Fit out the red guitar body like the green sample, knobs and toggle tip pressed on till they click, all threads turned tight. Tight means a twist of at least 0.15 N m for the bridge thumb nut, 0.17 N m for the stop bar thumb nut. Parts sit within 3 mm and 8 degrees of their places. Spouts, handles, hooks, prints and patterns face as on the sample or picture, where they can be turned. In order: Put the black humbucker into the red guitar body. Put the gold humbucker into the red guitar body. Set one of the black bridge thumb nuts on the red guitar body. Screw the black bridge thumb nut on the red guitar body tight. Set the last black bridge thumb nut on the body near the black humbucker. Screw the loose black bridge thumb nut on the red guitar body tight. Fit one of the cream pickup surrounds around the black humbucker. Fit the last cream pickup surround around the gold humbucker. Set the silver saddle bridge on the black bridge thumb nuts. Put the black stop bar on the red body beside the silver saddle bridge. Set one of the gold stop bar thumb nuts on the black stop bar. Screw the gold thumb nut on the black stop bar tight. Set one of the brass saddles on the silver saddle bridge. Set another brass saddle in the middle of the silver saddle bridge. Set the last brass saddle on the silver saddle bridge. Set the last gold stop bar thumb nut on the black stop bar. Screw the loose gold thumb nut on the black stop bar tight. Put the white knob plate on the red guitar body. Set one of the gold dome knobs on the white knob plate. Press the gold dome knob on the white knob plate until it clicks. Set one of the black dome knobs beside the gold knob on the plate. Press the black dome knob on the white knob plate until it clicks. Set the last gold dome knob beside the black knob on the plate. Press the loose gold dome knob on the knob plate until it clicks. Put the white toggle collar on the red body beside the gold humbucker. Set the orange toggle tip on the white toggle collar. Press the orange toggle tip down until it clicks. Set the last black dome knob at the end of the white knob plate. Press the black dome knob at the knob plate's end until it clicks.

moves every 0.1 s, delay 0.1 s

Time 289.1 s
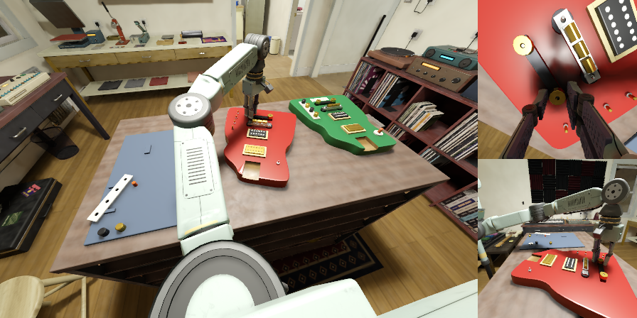C548 R516598411500600500440500420030e474556333 E486548

R500500500500446500500
R500500500500445500500
R500500500500445500500
R500500500500445500500e499501499
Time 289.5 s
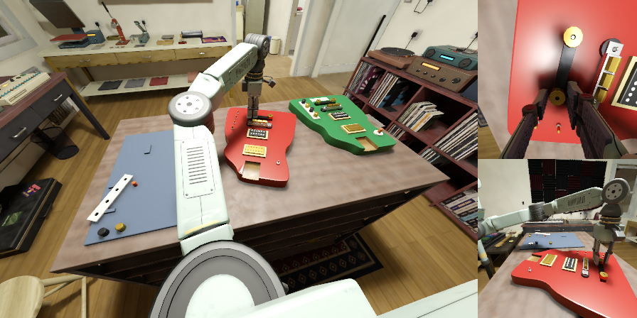C548 R516598411500600500514500401030e474555333 E486548

R500500500500445500500
R500500500500445500500
R500500500500446500500
R500500500501446500500
